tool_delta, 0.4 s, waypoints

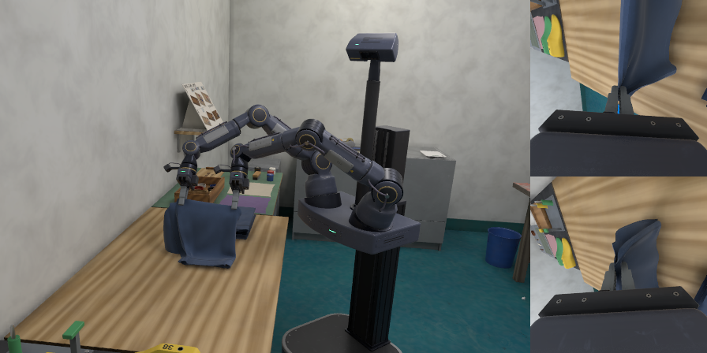R -299 521 1481, -6 79 -61, 8 61 79, 9. L -97 522 1459, -6 79 -61, 8 61 79, 3. Base. Camera 716, 1 26 96, 100 -4 0

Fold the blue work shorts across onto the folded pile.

R500501496500500500497 L499502496500500500502 B451437500
